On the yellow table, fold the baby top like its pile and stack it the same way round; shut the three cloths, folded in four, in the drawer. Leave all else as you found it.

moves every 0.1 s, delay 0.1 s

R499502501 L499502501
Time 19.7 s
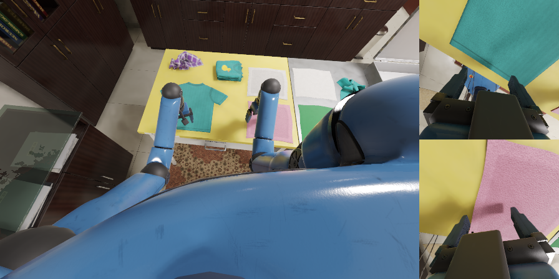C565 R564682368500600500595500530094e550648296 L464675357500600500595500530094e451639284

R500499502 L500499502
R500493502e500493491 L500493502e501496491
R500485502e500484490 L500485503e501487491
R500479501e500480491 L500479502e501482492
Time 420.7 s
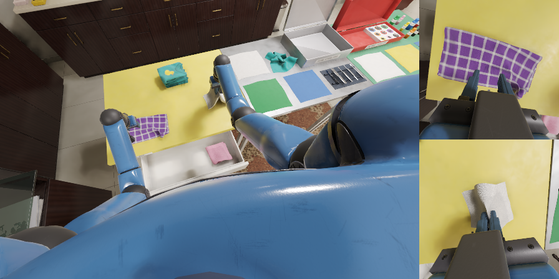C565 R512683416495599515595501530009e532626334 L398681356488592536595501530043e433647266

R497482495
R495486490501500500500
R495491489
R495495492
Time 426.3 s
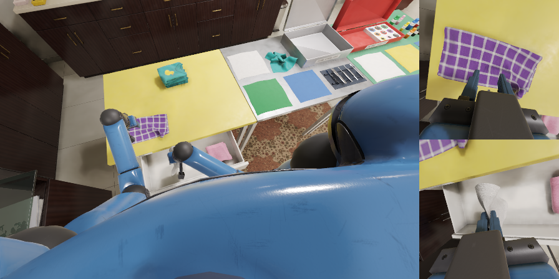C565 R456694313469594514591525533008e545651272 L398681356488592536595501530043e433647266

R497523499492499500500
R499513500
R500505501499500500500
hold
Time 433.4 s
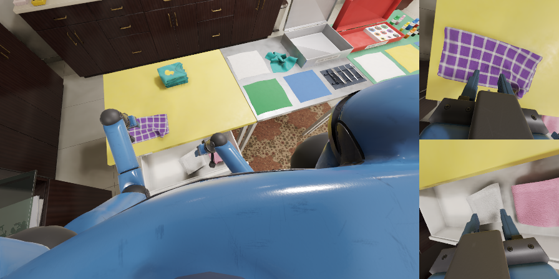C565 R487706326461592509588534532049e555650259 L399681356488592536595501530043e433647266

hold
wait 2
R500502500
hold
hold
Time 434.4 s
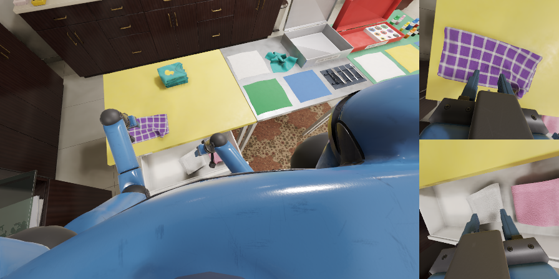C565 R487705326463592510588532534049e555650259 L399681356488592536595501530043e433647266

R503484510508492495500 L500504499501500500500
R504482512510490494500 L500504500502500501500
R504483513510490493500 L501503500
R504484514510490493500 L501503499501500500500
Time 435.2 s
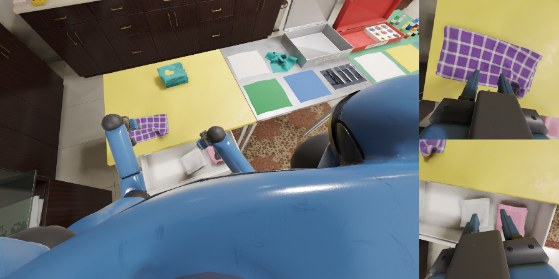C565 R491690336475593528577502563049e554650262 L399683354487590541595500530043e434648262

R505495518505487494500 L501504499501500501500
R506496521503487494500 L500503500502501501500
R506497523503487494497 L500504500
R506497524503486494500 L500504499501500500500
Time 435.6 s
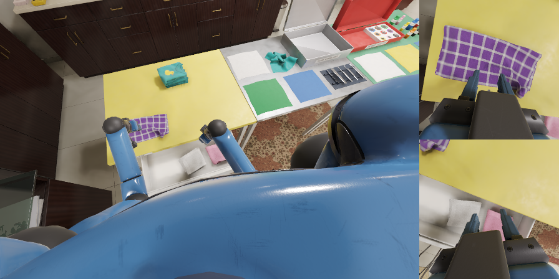C565 R494687344477593530564491577049e551651265 L400683353487589543595500530043e435649259

R507497525502486493500 L501504499502500500500
R507498527502486493500 L501504499502500501500
R507498528502486494500 L500504499
R507498528502486494500 L500504499501500500500
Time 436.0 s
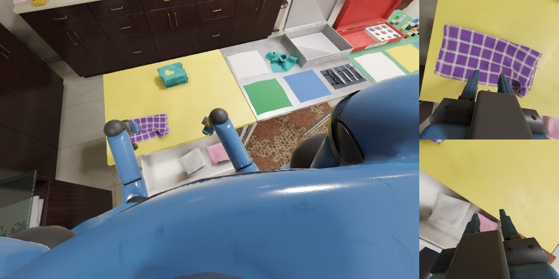C565 R497685355480594529544483588046e545651273 L400684352486588545595500530043e436649257

R507498529503486494500 L500504499502500500500
R506498529503486494500 L501503499502500501500
R506499528503486493500 L501503499502500501497
R506500527502486493500 L501504500
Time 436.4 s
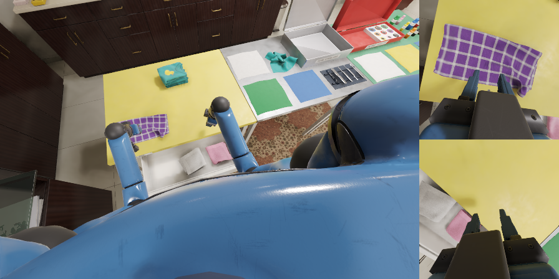C565 R501683367482594528522476595046e541651282 L401684351485587548595500530043e437650254

R506500527502486494500 L500504500501500500500
R506500526503486494500 L500504499501500500497
R506501524503486494500 L500503499502500501500
R505502522502486494500 L500503500
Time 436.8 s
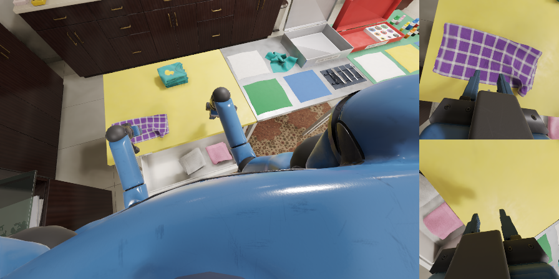C565 R504683378485595528499472596046e538649292 L401685350485586549595500530040e438650252

R504501520501486494497 L500503499501500500500
R504502519500485495500 L500504499501500500500
R504502519500485495500 L500504500
R504502519500485495500 L500504500501500500500
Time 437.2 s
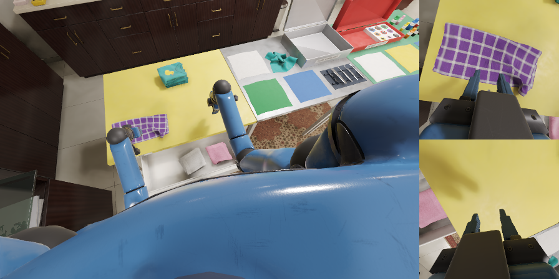C565 R506682386487596526475472593046e537646300 L401686349484584551595500530040e439651250

R504502519500485495500 L500503500
R504502519500486496500 L500503499501500501500
R504503518500486496500 L500503499
R503503518500485495500 L501503500501500500500
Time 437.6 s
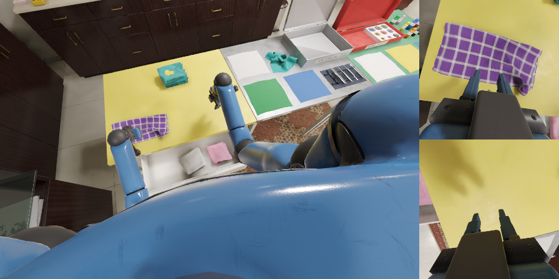C565 R508682394488597523453474584043e535643308 L402686348484583553595500530040e439651248

R503503518500485495500 L500503500
R503503517500486495500 L500504500501500500500
R503503516500486495497 L500503500
R503503516500485495497 L500503500501500501500
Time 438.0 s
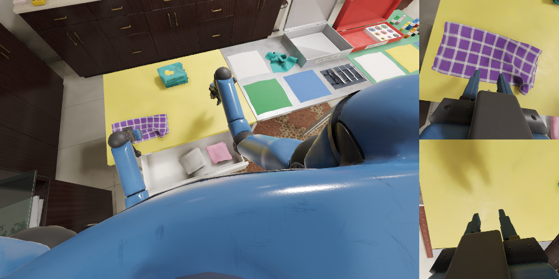C565 R510683400490597520433479571043e534640315 L402687348484583554595500530040e440651247

R503504516500485495500 L500503500
R502505515500485495500 L500503500501500500500
R501504515500485496500 L500503499
R501504514500486496500 L500504499501500500500
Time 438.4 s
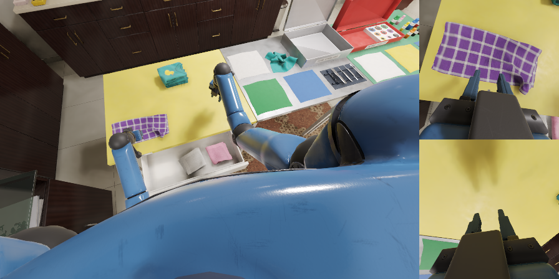C565 R511684406493598518417485554040e533636321 L402687347483582555595500530040e441651245

R502505512500487496500
R501505510500490496500
R500504508500493497500 L499502501
R499503506500496499500
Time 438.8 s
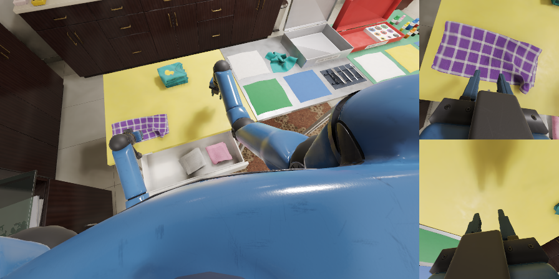C565 R512685410496599517408490539040e532632326 L402687347483581556595500530040e441651244

L500503501
hold
hold
hold
hold
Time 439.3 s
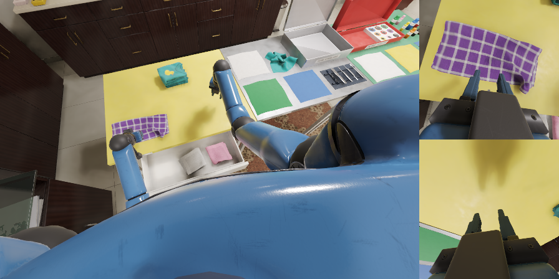C565 R512685410496599517407490537040e532632327 L402687346483581556595500530040e441651244

hold
R499503504
hold
hold
R499503503
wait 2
L500502502 B500500501
L502502503 B500500503
L503502504500501500500 B500500504
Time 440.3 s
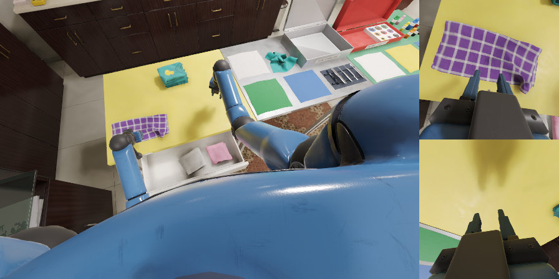C565 R512685410496599517407490537040e532632327 L402687347483581556595500530040e441651244

L503502505 B500500505
L504502506500501500500 B500500507
L506503507500502500500 B501500508
L507503507500502500500 B501500509
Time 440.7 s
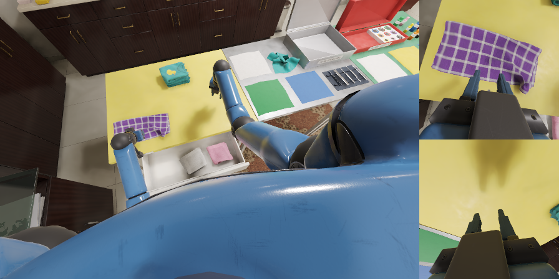C565 R512685410496599517407490537040e532632327 L404687348484581556596500528040e441651245

L507502508500502500500 B500500510
L508502509500502500500 B500500512
L510502509500503500500 B500500513
L511502509500503500500 B500499514
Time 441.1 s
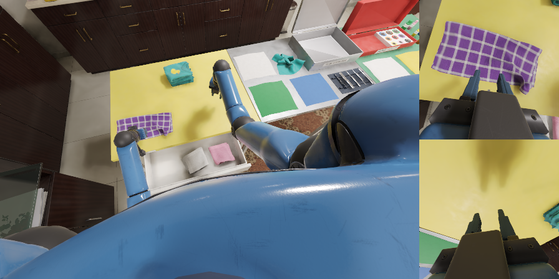C565 R512685410496599517407490537040e532632327 L408687351485581557597500525040e441651246

L511502510500503500500 B500499515
L512502511500503500500 B501500516
L514502512500503500500 B501500517
L514503512500504500500 B501500518
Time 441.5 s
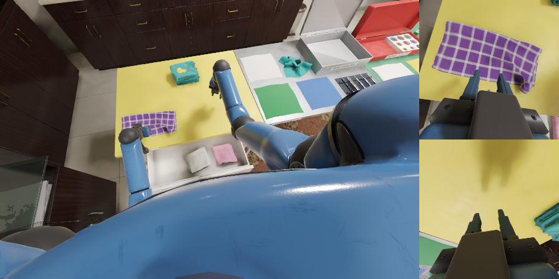C565 R512685410496598517407490537040e532632327 L413687355488581557598500521040e440651248

L515503512500504500500 B501499519
L516502512500504499500 B500500519
L517502512500504499500 B500500520
L518502512500505500500 B500500521
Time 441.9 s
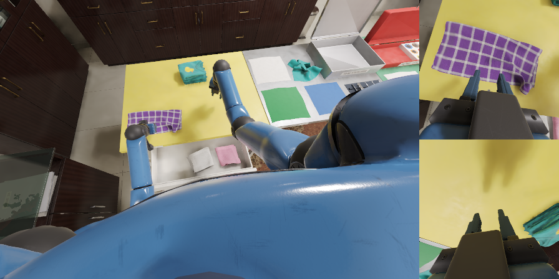C565 R512685410496599517407490537040e532632327 L420687359491581558599500515040e441650251

L518502512500505500500 B501499522
L519502513500504500500 B501499522
L520503513500504500500 B501499523
L520503513500505500500 B501500523
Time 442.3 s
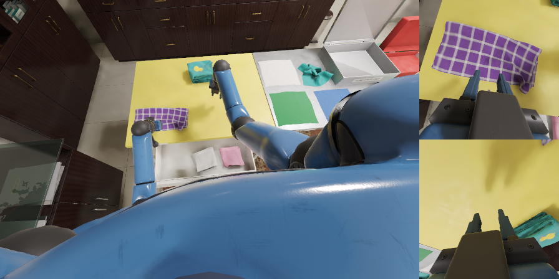C565 R512685410496598517407490537040e532632327 L428687364495581559600500509040e441650255

L520502512500505500500 B501500524
L521502511500505500500 B501500524
L521502511500505499500 B500499524
L522502511500505499500 B500499524
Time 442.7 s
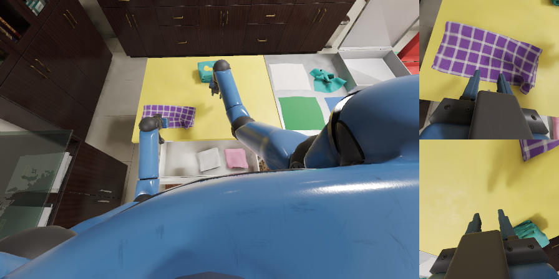C565 R512685410496599517407490537040e532632327 L437687369499581559600500502040e442649258

L523502511500505500500 B501499525
L524502510500505500500 B501500525
L522503510500505500500 B501500524
L522503510500505500500 B501500524
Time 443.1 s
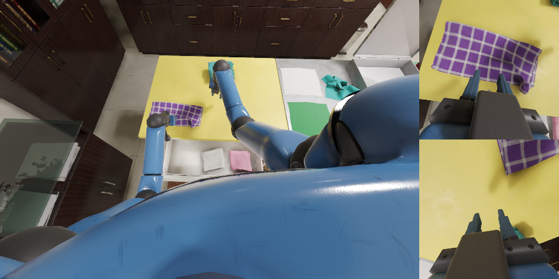C565 R512685410496598517407490537040e532632327 L447687373503581559600500494040e443648262

L522502509500505500500 B501499524
L522501509500505500500 B500499524
L523502508499505500500 B500499524
L523503507500505500500 B501500523
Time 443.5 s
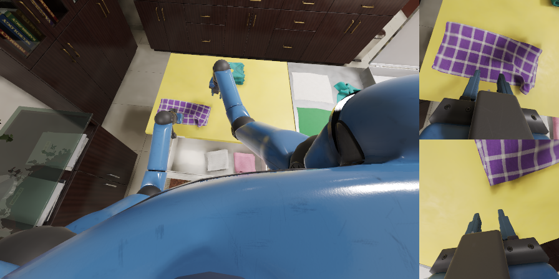C565 R512685410496599517407490537040e532632327 L458687376508581558599500487040e446647266

L522502507500505499500 B501500523
L520502507500504499500 B501500522
L520502506500504500500 B500499522
L520503505500505500500 B501499521
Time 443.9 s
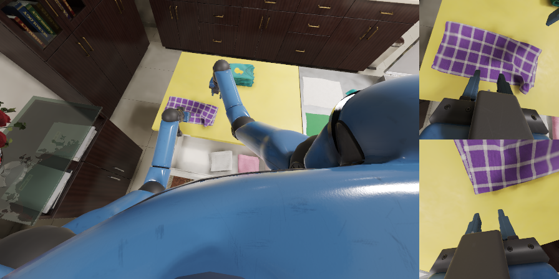C565 R512685410496599517407490537040e532632327 L467687378512581558598500480040e447646269

L520502505500505500500 B501500520
L519502505500504500500 B501500519
L518503505500503500500 B500500518
L516502504500503500500 B500499517
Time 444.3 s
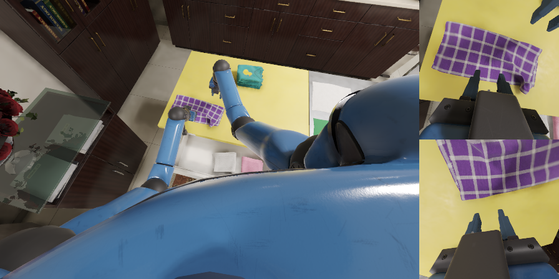C565 R512685410496599517407490537040e532632327 L476687380516581557596500473040e449645272

L516502503499503500500 B500500516
L516502503499503500500 B501500516
L514502504500503500500 B501500515
L512503504500503500500 B500499513
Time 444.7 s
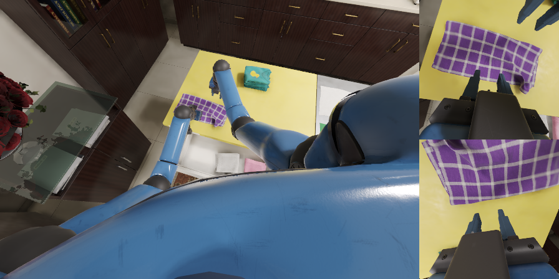C565 R512685410496598517407490537040e532632327 L483687380518581556595500469040e452644274

L512503503500503500500 B500500512
L511502502 B500500511
L509502501500502500500 B500500510
L508502502500502500500 B500499508
